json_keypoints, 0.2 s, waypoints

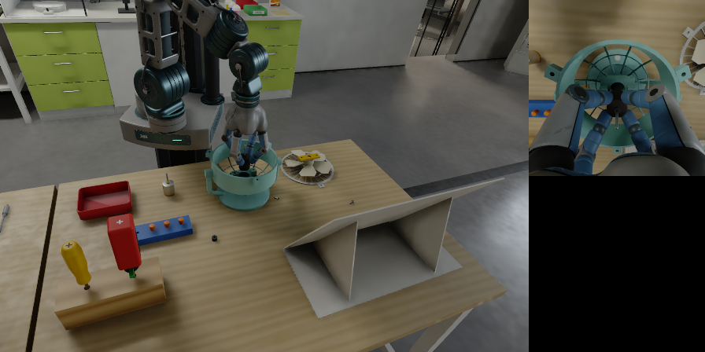R 315 328 141, 0 0 -100, 34 94 0, 26, tips 0 -21 157, 22 0 157, 0 23 157, -23 0 157. Base. Camera 1036 395 654, -78 -1 -62, -7 99 8
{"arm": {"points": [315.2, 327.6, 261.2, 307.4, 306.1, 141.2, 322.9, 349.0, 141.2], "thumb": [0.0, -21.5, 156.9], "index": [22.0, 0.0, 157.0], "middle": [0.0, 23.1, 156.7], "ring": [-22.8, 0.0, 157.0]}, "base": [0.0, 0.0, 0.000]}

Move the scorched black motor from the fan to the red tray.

{"arm": {"points": [319.9, 310.8, 301.9, 314.6, 296.1, 181.9, 325.0, 325.0, 181.9], "thumb": [0.0, -6.7, 150.2], "index": [1.2, 0.0, 146.0], "middle": [0.0, 2.2, 145.8], "ring": [-0.6, 0.0, 145.6]}, "base": [0.0, 0.1, 0.000]}
